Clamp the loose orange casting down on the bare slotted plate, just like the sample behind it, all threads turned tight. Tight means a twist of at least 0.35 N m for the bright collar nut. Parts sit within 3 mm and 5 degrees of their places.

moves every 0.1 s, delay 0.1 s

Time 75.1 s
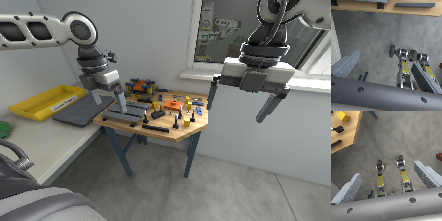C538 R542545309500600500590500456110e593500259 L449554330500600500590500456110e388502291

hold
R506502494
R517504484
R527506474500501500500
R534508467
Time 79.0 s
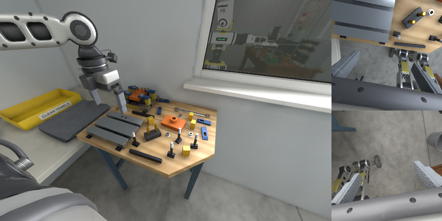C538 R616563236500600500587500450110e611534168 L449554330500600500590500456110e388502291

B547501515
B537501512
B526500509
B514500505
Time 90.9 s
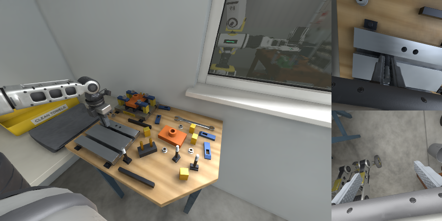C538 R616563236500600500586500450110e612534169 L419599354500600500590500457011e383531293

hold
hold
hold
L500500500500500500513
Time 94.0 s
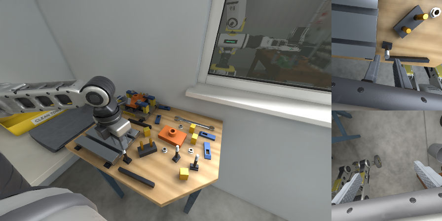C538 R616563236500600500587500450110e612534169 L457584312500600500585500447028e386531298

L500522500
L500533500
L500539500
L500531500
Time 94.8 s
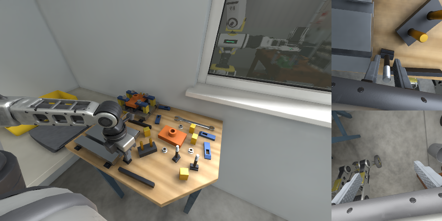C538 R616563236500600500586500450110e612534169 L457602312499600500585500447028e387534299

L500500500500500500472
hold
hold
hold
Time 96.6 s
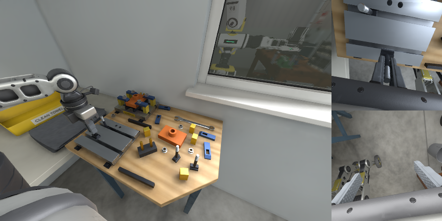C538 R616563236500600500587500450110e612534169 L417584331500600500588500453011e375525273

L452505524500498500500
L453508523500498501500
L456512522500498501500
L462517520500498501500
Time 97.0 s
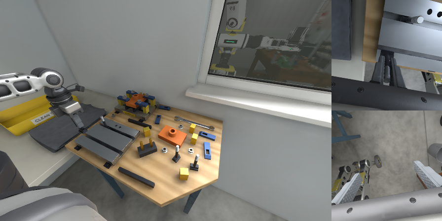C538 R616563236500600500587500450110e612534169 L397588341500600499590499456011e376525273

L476521512e501505507
L491521505
L499513502
hold
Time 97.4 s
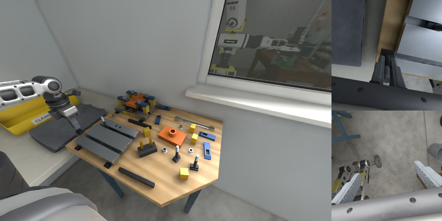C538 R616563236500600500587500450110e611534169 L390596345500600499590500457011e376527276

hold
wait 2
L501503499500499500500
L501507499
L501508499
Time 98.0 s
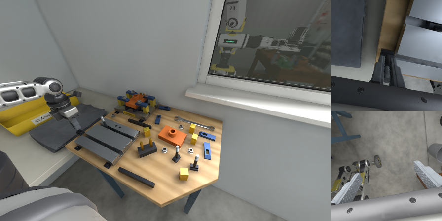C538 R616563236500600500586500450110e611534169 L390597345500600499590500457011e376527276

L502506500
L506503498
L508501496
L506500496
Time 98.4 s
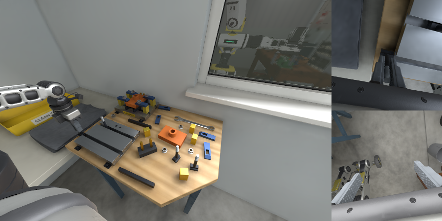C538 R616563236500600500586500450110e611534169 L392600344499600499590500457011e376526276

hold
hold
hold
L512500495
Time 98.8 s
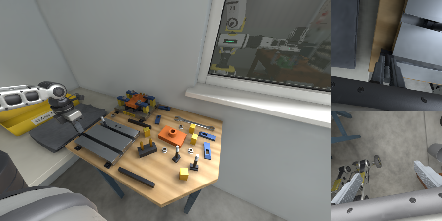C538 R616563236500600500587500450110e611534169 L393600343500600499591500457011e376526276

L524500489
L532499485
L534499484
L535500483
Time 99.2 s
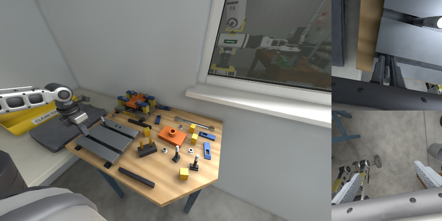C538 R616563236500600500587500450110e611534169 L405600337499600499590500457011e376526275

L536500483
L536499483
L535499484e501505506
L536500484
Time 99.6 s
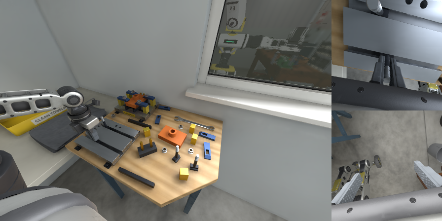C538 R616563236500600500587500450110e612534169 L421599330499600500591500458011e377526277

L535500484
L531500485
L525499488
L515499493
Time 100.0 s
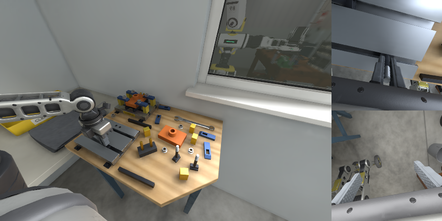C538 R616562236500600500586500450110e612534169 L434599324499600499591501457011e378528282

hold
hold
hold
L500500500500500500513
hold
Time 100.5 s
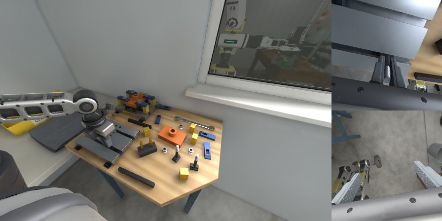C538 R616562236500600500587500450110e612534169 L435599323500600499591500457011e378528283

hold
hold
hold
hold
L500485500
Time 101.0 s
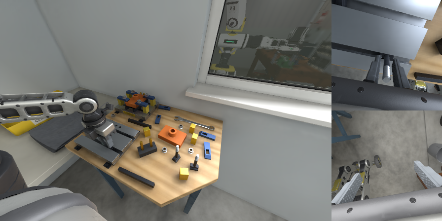C538 R616562236500600500587500450110e612534169 L435599323499600499590500457024e378528283

L500469500
L503457500
L509453499500501500500
L520464498500503500500
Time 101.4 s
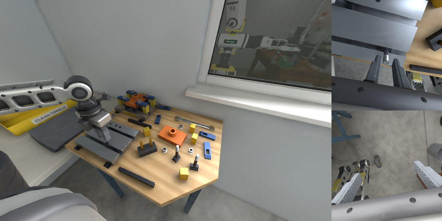C538 R616562236500600500586500450110e612534169 L437582323500600500590500457024e378527282

L532480496500504500504
L543494495500505500500
L550502494500506500500
L553506493499506500500e535508551
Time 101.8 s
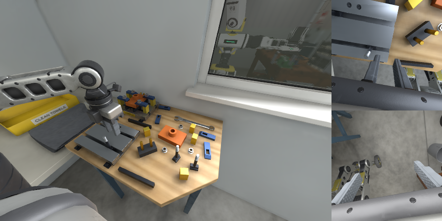C538 R616562236500600500586500450110e612534169 L454578321499600500587500450028e386531298

L554506493500506500500e540507548
L554506493500507500500e545505545
L553507493500507499500e549507539
L553506494500506499500
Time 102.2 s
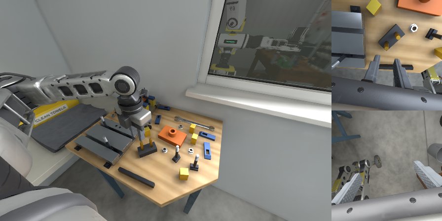C538 R616563236500600500587500450110e612534169 L477581318499600500582501442028e406533318

L554506493500506499500
L554506493500507499500
L552506493500507499500
L543505494500506500500
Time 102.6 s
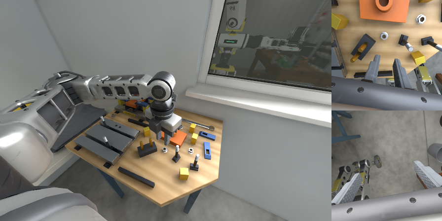C538 R616562236500600500586500450110e612534169 L500583315500600500576500435028e430537328

L532503495500504500500
L518501498501502499500
hold
hold
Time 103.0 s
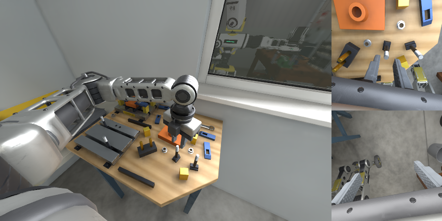C538 R616562236500600500587500450110e612534169 L509584314500600500573501432028e440537330

hold
L499511500499498500500
L498523500499497500500
L498535500500497500500e495512498
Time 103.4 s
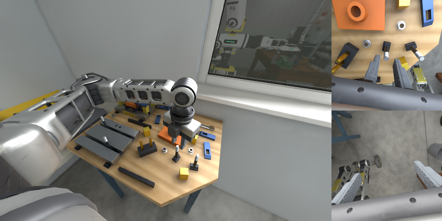C538 R616562236500600500587500450110e612534169 L509589314500600499575500433028e439540329

L500539500e498515497
L500530500
L500517499
L500507500
